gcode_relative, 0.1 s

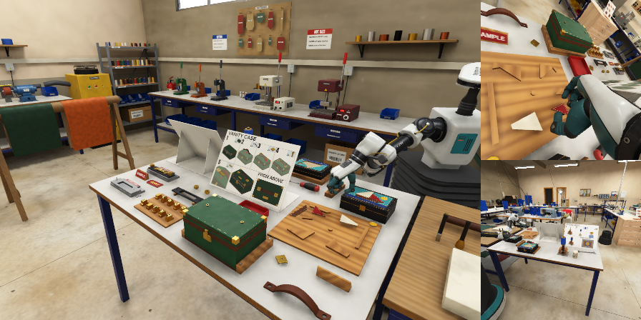R 483 -657 949, 4 0 -100, 25 -97 1, 18, tips 17 24 107, 18 69 107, 6 44 74, -10 41 66, -22 39 59. Base. Camera 1426 -952 1457, -92 -9 -37, -10 100 0

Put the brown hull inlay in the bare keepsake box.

G91 G1 X-7.3 Y-11.3 Z-6.1 A0.1 B-2.1 C-6.1 S17.1
